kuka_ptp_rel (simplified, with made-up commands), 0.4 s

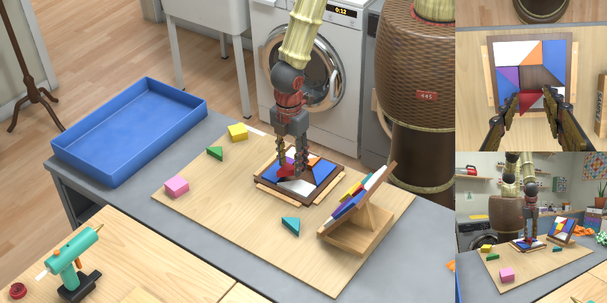R joints 30 44 19 90 1 26 -13, 555 -298 81, 1 0 -100, 30 95 0, 46. Torso joints 414. Camera 1734 114 1194, -68 -35 -64, -37 92 -10

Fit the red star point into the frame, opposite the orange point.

PTP_REL {A1 -0.12, A2 -0.12, A3 0.07, A4 0.16, A5 0.00, A6 -0.11, A7 0.13}
GRIP(40.2)
